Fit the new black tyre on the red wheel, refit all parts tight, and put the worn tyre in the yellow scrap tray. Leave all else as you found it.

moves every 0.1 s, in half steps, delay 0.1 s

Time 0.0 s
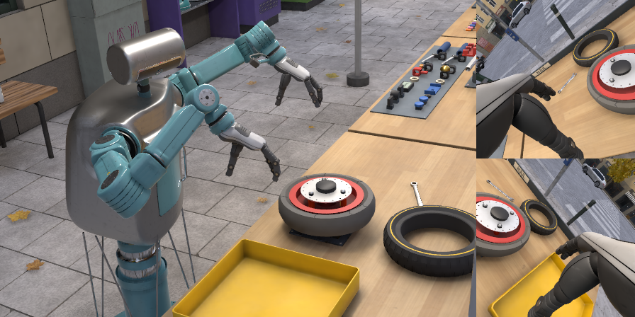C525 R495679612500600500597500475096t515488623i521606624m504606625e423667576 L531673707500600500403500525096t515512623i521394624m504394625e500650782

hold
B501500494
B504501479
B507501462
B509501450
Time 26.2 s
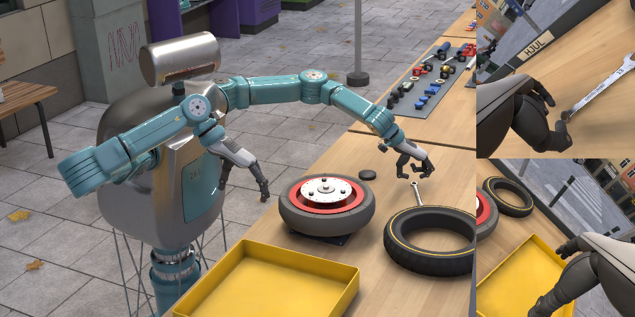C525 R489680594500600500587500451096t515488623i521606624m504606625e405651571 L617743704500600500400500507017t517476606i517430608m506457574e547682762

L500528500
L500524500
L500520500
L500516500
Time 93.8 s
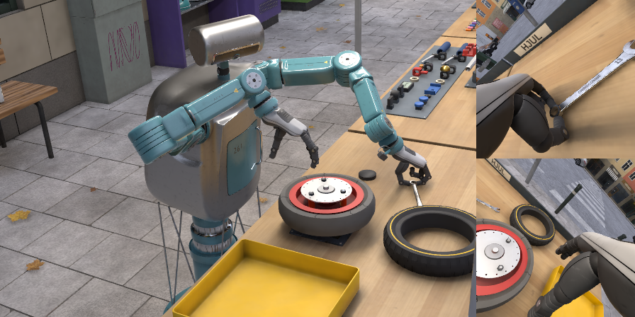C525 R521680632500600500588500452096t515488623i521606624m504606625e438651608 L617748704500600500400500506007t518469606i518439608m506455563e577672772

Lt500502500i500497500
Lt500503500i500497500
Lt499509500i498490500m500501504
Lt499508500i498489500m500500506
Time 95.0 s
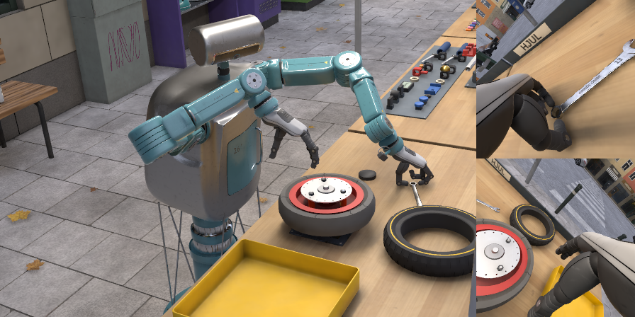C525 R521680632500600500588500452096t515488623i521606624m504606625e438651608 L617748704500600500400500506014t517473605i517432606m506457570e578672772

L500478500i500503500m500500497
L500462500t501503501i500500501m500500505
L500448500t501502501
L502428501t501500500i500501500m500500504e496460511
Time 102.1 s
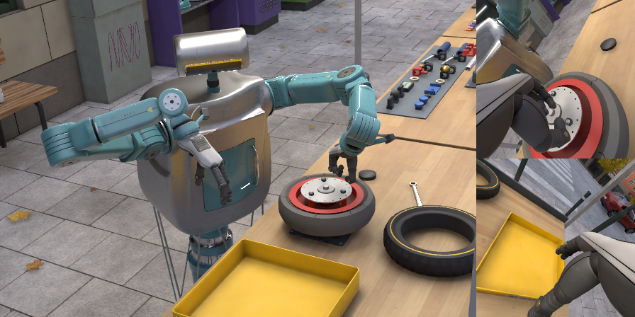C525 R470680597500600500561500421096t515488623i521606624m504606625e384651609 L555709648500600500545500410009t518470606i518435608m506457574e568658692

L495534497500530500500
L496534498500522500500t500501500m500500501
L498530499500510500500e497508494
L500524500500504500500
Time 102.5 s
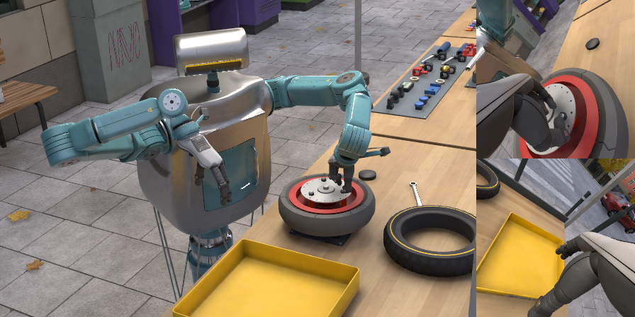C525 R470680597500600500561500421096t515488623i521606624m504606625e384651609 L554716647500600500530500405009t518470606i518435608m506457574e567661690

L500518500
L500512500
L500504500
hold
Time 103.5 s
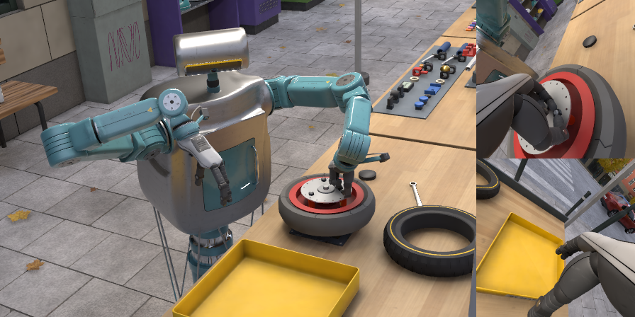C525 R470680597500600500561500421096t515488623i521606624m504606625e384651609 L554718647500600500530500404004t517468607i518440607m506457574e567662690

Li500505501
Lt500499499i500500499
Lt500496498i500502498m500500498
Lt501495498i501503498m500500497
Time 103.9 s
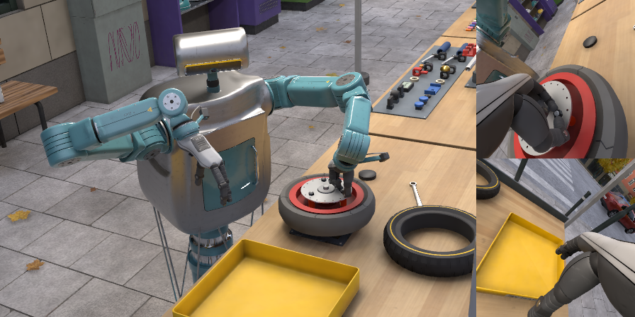C525 R470680597500600500561500421096t515488623i521606624m504606625e384651610 L554718647500600500530500404004t517468606i518442607m506457574e567662690

Lt500498499i500502499m500500497
Lm500500497
Lm500500497
L500502500500498500500t500501500m500500497
L500502500500496500500t500499500m500500497
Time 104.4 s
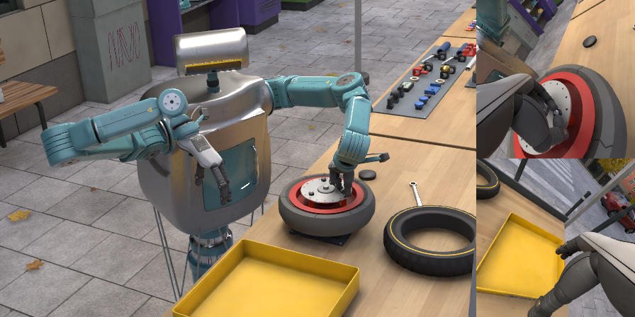C525 R470680597500600500561500421096t515488623i521606624m504606625e384651609 L554718647500600500530500405003t518467606i518442607m507457569e567662690

L500502500500490500500t500499500
L501500498500482500500m500499498
L501500498500456500500t500499499
L501502498500418500500i500503499m500499498e530500533
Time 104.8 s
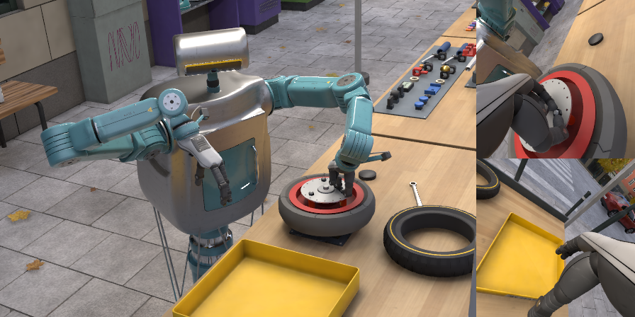C525 R470680597500600500561500421096t515488623i521606624m504606625e384651609 L554718647500600500546500411003t518467606i518442607m507456566e568663691

L503502499500392500500i500502499
L504500497500384500500e553492573
L504502497500382500500t500498499i500502499m500500499e560502590
L503502499498380499500m500500498
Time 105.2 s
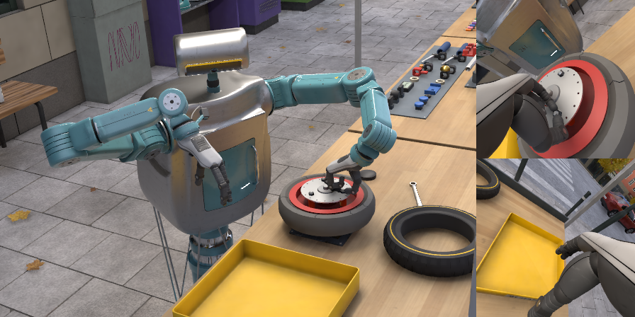C525 R470680597500600500561500421096t515488623i521606624m504606625e384651610 L554718646501600501596499473003t517467605i518442607m507455565e579662705

L503502499497380501500t501497499i501504499
L504500502499382502500e533476601
L504502502499386502500t501498499
L501502503500392500500e501442573
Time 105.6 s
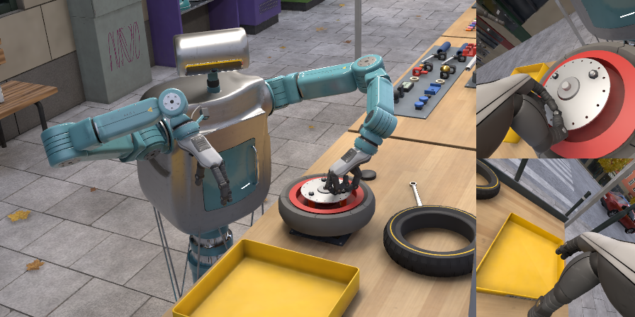C525 R470680597500600500561500421096t515488623i521606624m504606625e384651610 L555718646500600501583499556002t518466606i519442607m507455563e587658726

L501502503498404499500
L499502502497428501500
L499502502499448502500
L499502502500456500500e461428492
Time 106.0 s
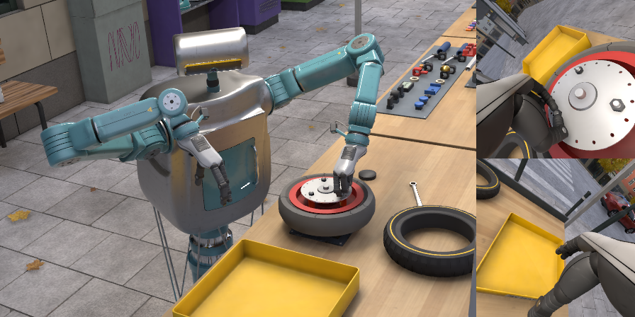C525 R470680597500600500561500421096t515488623i521606624m504606625e384650610 L555718646499600500540500592002t518466606i519442608m507455563e583645733

L498502504501458498500
L498502504501458498500e452434483
L498502504501456498500e468462487
L498502504501454498500e486484492
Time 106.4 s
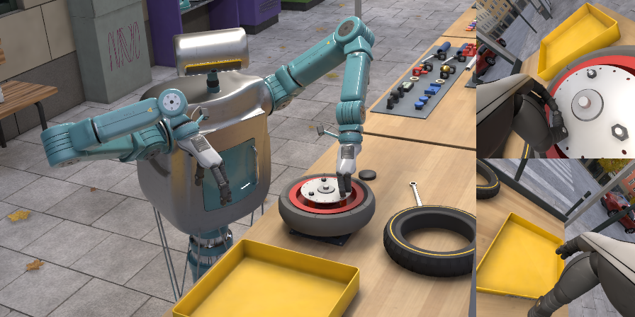C525 R470681597500600500561500421096t515488623i521606624m504606625e384651609 L555718647500600500509500600002t518466606i519442608m507455563e575632730

L498502504501452498500e503504495
L497502501501450498500e516522493
L499502502500448500500e519532490
L499502502501426498500e521542470
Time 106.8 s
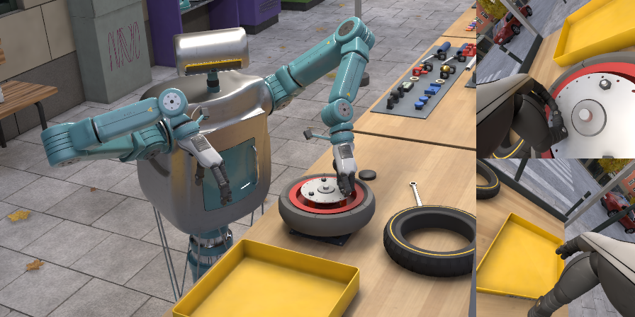C525 R470681597500600500561500421096t515488623i521606624m504606625e384651609 L555718647499600500473499596002t518466605i519442608m507455563e577635729

L498502504501400498500
L498502504499386497500
L496502503501382498500
L497502501501382498500
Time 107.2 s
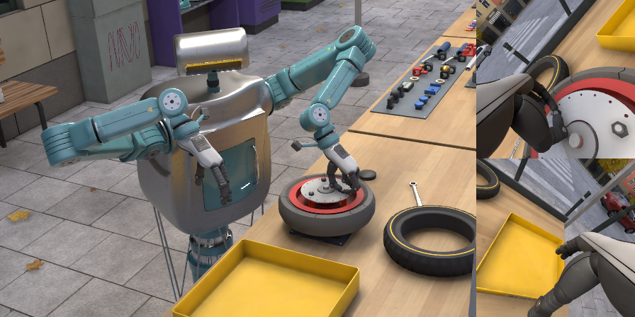C525 R470680597500600500561500420096t515488623i521606624m504606625e384651610 L555718648499600500413499549002t518466605i519442608m507455563e572637713

L497502501501382498500e440502410
L496500500501382498500e456526419
L496500500503386499500
L496502500503426499500
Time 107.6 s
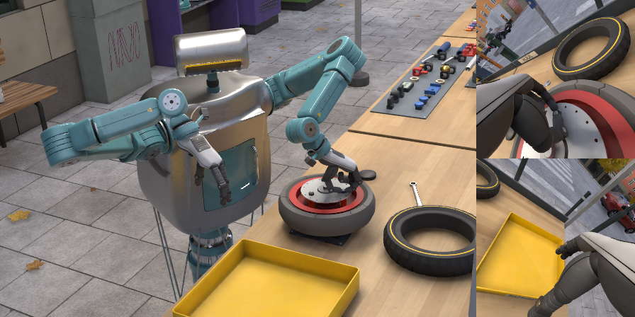C525 R470680597500600500561500420096t515488623i521606624m504606625e384651610 L555718648499600499406499466002t518466605i519442608m507455563e563641697

L497502501501472498500
hold
hold
Lt500498500
L500500500502512501500t500499500i500502499
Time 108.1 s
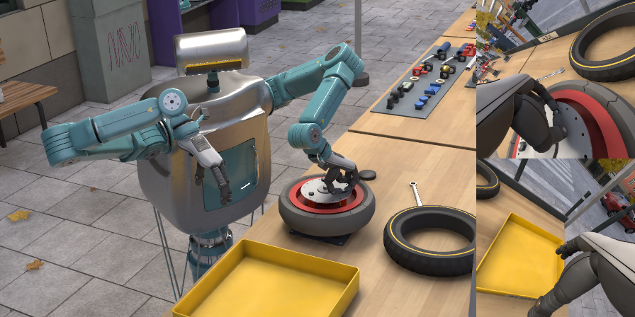C525 R470680597500600500561500421096t515488623i521606624m504606625e384651609 L555718648500600499411500454002t518466605i519442608m507455563e562642695

L501500498502552501500t500501500i500499500
L503500499500594500500
L503502499498616499500t500502500i500498500
L503502499500620500500t500503501i500498500e556492586
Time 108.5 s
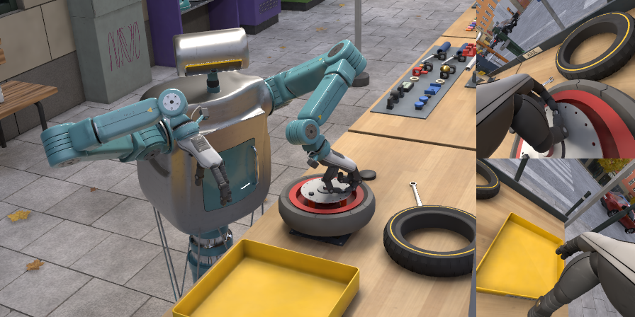C525 R470680597500600500561500421096t515488623i521606624m504606625e384651610 L555718648500600500400500500004t518467605i519440608m507455563e569640704

L501500498500620500500t500504501i500497500
L501502498500618500500t499504500i500497500e560518602
L502504501500616500500t498505500i500498500
L502502501500610500500m500500501e541532587
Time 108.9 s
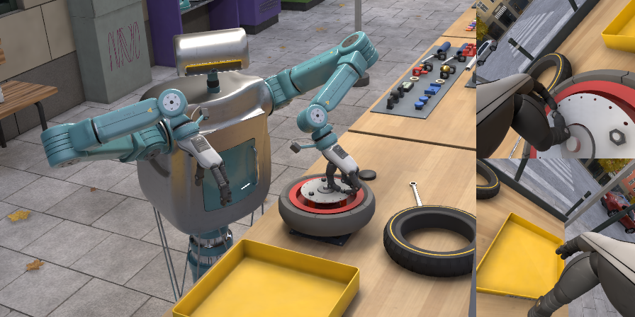C525 R470680597500600500561500421096t515488623i521606624m504606625e384651609 L555718647500600500436500577009t518470606i519437608m507455563e581643724

L501500498500598500500t500499500i500499500
L502500496499582502500t500498500i499499500m500501502
L502500496499574502500m500501503
L502500496500572500500m500501504e519542515
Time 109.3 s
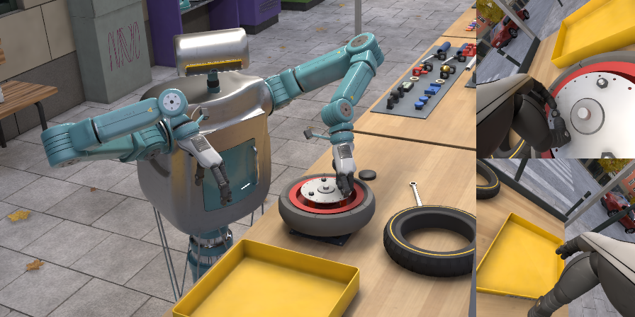C525 R470680597500600500561500421096t515488623i521606624m504606625e384651609 L555718647500600500499500600009t518470606i518436608m507456565e585649735

L500500496498574499500m500500504e525570505
L499502497500574500500m500500505e523584495
L500502500500578500500t500500501m500500505e517590477
L498500499500594500500m500500504e506578456
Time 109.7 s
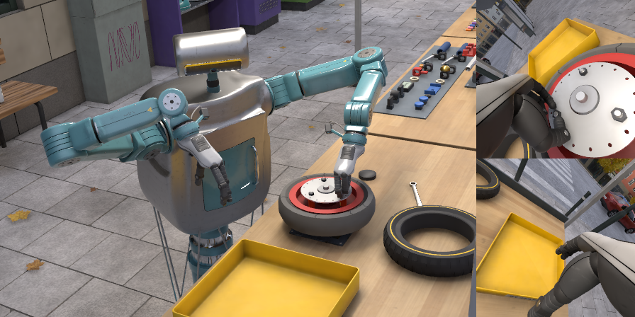C525 R470681597500600500561500421096t515488623i521606624m504606625e384651609 L555718646500600500550500586008t518470606i518436607m507457570e590665733

L498500499500610500500
L496500498500618500500
L494500499498620499500m500500501
L496502500498620499500e458500394
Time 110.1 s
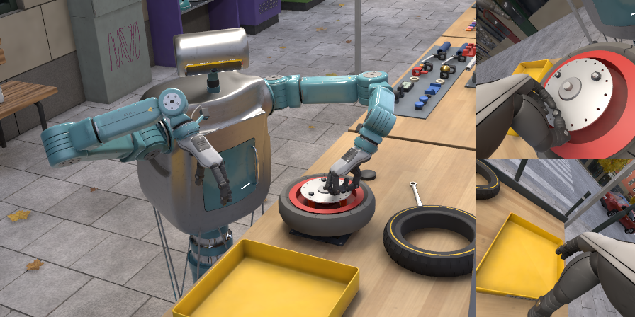C525 R470680597500600500561500421096t515488623i521606624m504606625e384651609 L555718646500600500597500524009t518470606i518436607m507457573e586674716

L497502501501620498500e446486395
L497500501499622497500
L497500501499622497500t499501500e438468418
L498502504500622496500e438444434
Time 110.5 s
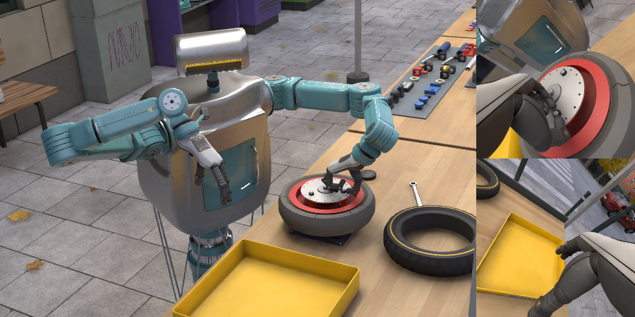C525 R470680597500600500561500420096t515488623i521606624m504606625e384651609 L554718647498600499580501440008t518470606i518437607m507457574e575671696

L501500503500610496500e447444455
L502500501500566496500
L502500501
hold
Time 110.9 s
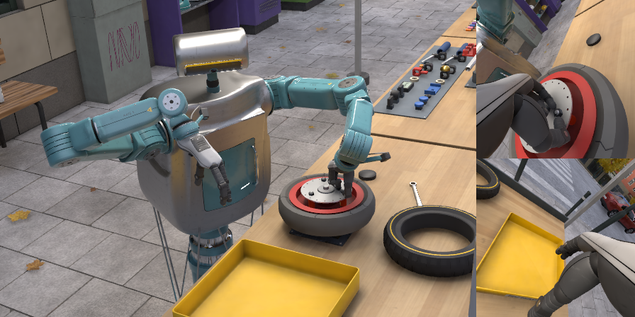C525 R470680597500600500561500421096t515488623i521606624m504606625e384651609 L553718647500600500530500405009t517470606i518436607m507457574e568664690

L502500501500500500500
hold
hold
L501500498500496500500t500497500i500503500
L501500498500492500500t500495500i500505500
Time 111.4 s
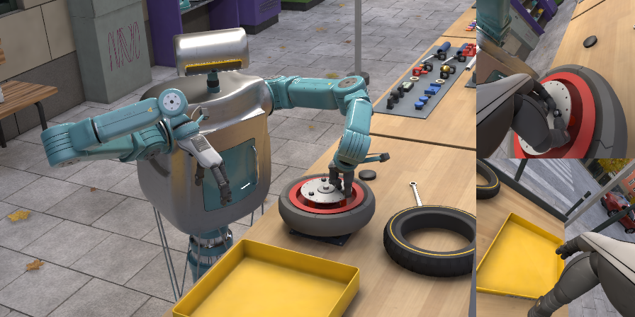C525 R470680597500600500561500421096t515488623i521606624m504606625e384651609 L554718647500600500530500405009t517470606i518436607m507457574e568664690

L498500499500482500500
L500500500498468499500t500499500i500505500
L501500498498434499500t500503500i500505501e525502525
L501500498500402500500t500502499i500501500
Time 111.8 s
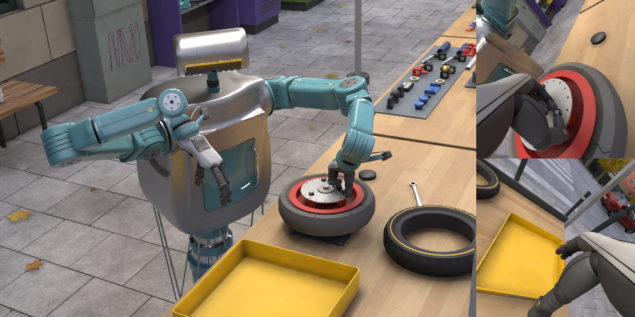C525 R470680597500600500561500421096t515488623i521606624m504606625e384651609 L554718647500600500548500412004t517468607i518441608m507457574e570665693

L504500497500386500500t501498499i500500499e551496565
L504502497500384500500t501495498i501502497m500500497
L504500497500384500500e553490591
L503500499499382502500i501504499m500500497e546480599
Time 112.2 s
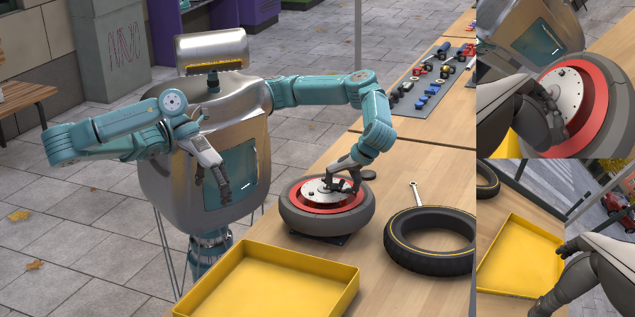C525 R470680597500600500561500421096t515488623i521606624m504606625e384651609 L554718646501600500597499476003t518467606i519442607m507456572e581664708

L503500499499382502500m500500497
L502500501499384502500m500500497e525468596
L502500501498392499500t500497499i500505498m500500497
L501500503498400499500e494440561
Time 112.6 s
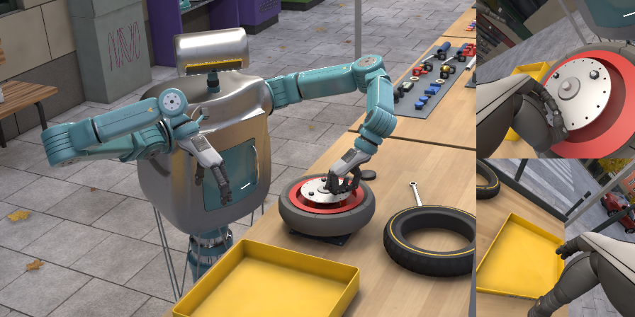C525 R470680597500600500561500421096t515488623i521606624m504606625e384650610 L555718646501600501582499557002t518466606i519442608m507456569e587656728

L501500503499416502500i500504498m500500497
L500500500499438502500e475434516
L500500500500452500500
L500500500500454500500m500499497
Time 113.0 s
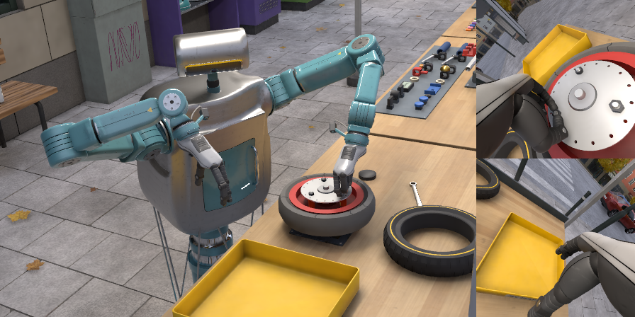C525 R470680597500600500561500421096t515488623i521606624m504606625e384651609 L555718647500600500539500592002t517466606i518442608m507456566e582643733

L499500502500456500500
L499500502500456500500e455440482
L499500502500452500500e476470489
L499500502500450500500e498500495
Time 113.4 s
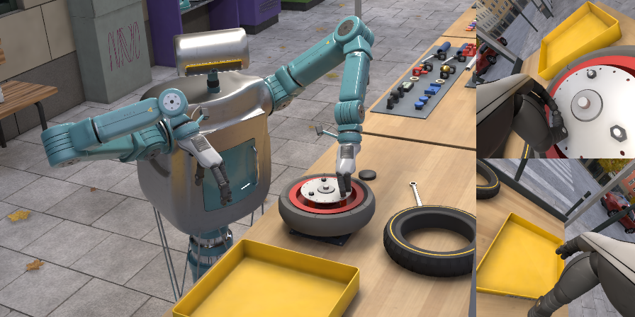C525 R470680597500600500561500421096t515488623i521606624m504606625e384651610 L555718647500600500508500600002t517466606i518442608m507455563e574631730

L500500500500450500500e514520496
L500500500500450500500e520530493
L500500500500432500500e522542476
L499500502501404498500e516544447
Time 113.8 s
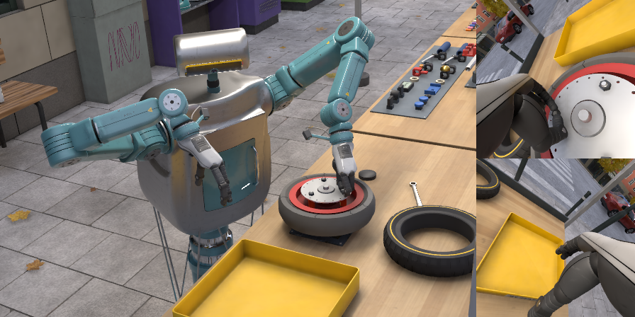C525 R470680597500600500561500421096t515488623i521606624m504606625e384651610 L555718647499600500470500596002t517466606i518442608m507455563e577636728

L501500503501386498500
L499500502501382498500
L497500501501382498500e442490402
L497500501501382498500
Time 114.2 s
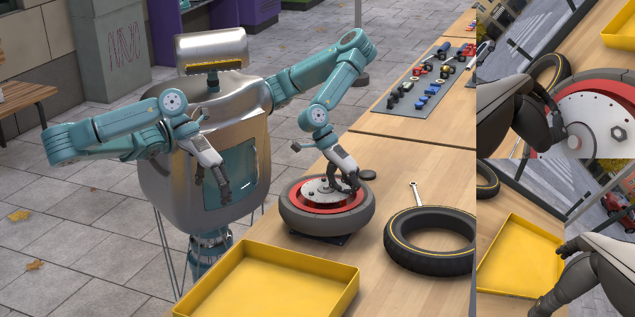C525 R470680597500600500561500420096t515488623i521606624m504606625e384650610 L555718648499600500411499545002t517466606i518442608m507455563e571638710

L496500503501382498500
L496500503500382500500e453520428
L496500500502412501500
L496500500503458499500
